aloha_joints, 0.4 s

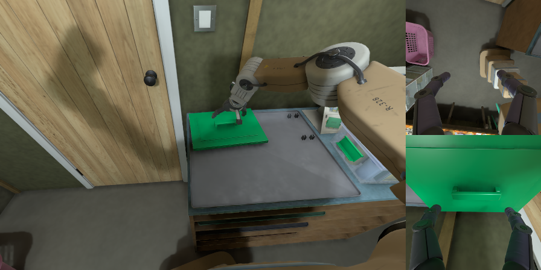R joints 95 21 -124 56 -45 -2 53, 631 -323 106, 48 -9 -87, 19 98 1, 125, tips 0 -72 146, 0 70 147. L joints 154 32 -138 95 -82 49 -137, 368 350 384, 0 0 -100, 0 -100 0, 91, tips 0 54 146, 0 -53 147. Torso joints 528. Base. Head -18 46. Camera 97 -25 599, 66 -22 -72, -31 -95 0
[2.696, 0.554, -2.417, 1.659, -1.436, 0.856, -2.383, 0.72, 0.000, 0.054, 0.146, 0.000, -0.053, 0.147, 1.657, 0.368, -2.166, 0.969, -0.786, -0.034, 0.921, 0.99, 0.000, -0.072, 0.146, 0.000, 0.070, 0.147, 0.528, 0.000, 0.000, 0.000, -0.314, 0.801]

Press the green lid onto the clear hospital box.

[2.695, 0.554, -2.417, 1.658, -1.435, 0.856, -2.384, 0.73, 0.000, 0.055, 0.146, 0.000, -0.054, 0.147, 1.646, 0.350, -2.174, 0.949, -0.768, -0.037, 0.901, 1.00, 0.000, -0.072, 0.146, 0.000, 0.071, 0.147, 0.529, 0.000, 0.000, 0.000, -0.314, 0.802]
